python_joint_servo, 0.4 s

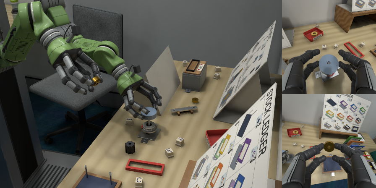R joints 23 -32 73 93 152 95 -139, 542 -391 310, 75 -31 -58, -18 -94 28, 22, tips 19 -18 147, 18 20 147, -18 16 146, -18 -16 146. L joints -36 14 20 67 156 54 -93, 644 -173 107, 73 -38 -57, -46 -89 0, 47, tips 18 32 146, 18 -32 147, -18 -33 147, -18 33 147. Torso joints 729. Base. Camera 896 -1098 741, -25 82 -51, 96 27 -3
right.servo_j([0.396, -0.561, 1.280, 1.620, 2.646, 1.651, -2.422])
right.gripper.move(0.022)
right.move_thumb(0.019, -0.018, 0.147)
right.move_index(0.018, 0.020, 0.147)
right.move_middle(-0.018, 0.016, 0.146)
right.move_ring(-0.018, -0.016, 0.146)
left.servo_j([-0.625, 0.236, 0.345, 1.178, 2.729, 0.943, -1.625])
left.gripper.move(0.047)
left.move_thumb(0.018, 0.032, 0.146)
left.move_index(0.018, -0.032, 0.147)
left.move_middle(-0.018, -0.033, 0.147)
left.move_ring(-0.018, 0.033, 0.147)
torso.move(0.729)
base.move(0.000, 0.000, 0.000)

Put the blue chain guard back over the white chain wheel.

right.gripper.move(0.007)
right.move_thumb(0.019, -0.015, 0.146)
right.move_index(0.018, 0.015, 0.145)
left.servo_j([-0.625, 0.256, 0.299, 1.130, 2.743, 0.861, -1.584])
left.move_index(0.018, -0.032, 0.146)
left.move_middle(-0.018, -0.021, 0.145)
left.move_ring(-0.018, 0.021, 0.145)
